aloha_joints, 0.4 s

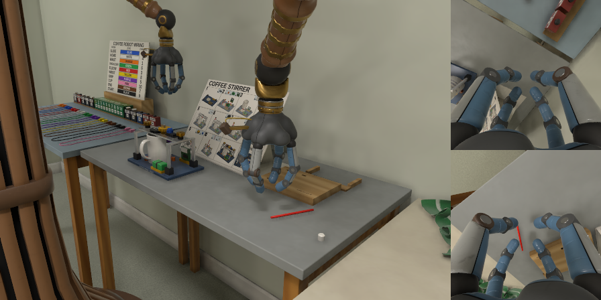R joints 84 86 -138 121 56 -53 36, 386 -459 91, 0 1 -100, 97 24 0, 50, tips 0 -35 179, 35 0 179, 0 34 179, -34 0 179. L joints 49 97 -125 104 88 -55 -53, 636 310 208, 0 1 -100, 28 96 1, 32, tips 0 26 179, 25 0 179, 0 -26 179, -25 0 178. Torso joints 525. Base. Camera -282 -1000 452, 66 68 -31, 72 -69 1
[0.852, 1.688, -2.176, 1.814, 1.538, -0.962, -0.921, 0.16, 0.000, 0.026, 0.179, 0.025, 0.000, 0.179, 0.000, -0.026, 0.179, -0.025, 0.000, 0.178, 1.473, 1.498, -2.405, 2.113, 0.985, -0.925, 0.625, 0.25, 0.000, -0.035, 0.179, 0.035, 0.000, 0.179, 0.000, 0.034, 0.179, -0.034, 0.000, 0.179, 0.525, 0.000, 0.000, 0.000]

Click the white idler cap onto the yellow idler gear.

[0.851, 1.688, -2.176, 1.814, 1.538, -0.963, -0.921, 0.16, 0.000, 0.026, 0.179, 0.026, 0.000, 0.179, 0.000, -0.026, 0.179, -0.026, 0.000, 0.179, 1.549, 1.509, -2.418, 1.932, 1.114, -0.821, 0.134, 0.26, 0.000, -0.035, 0.179, 0.035, 0.000, 0.179, 0.000, 0.034, 0.179, -0.034, 0.000, 0.179, 0.525, 0.000, 0.000, 0.000]
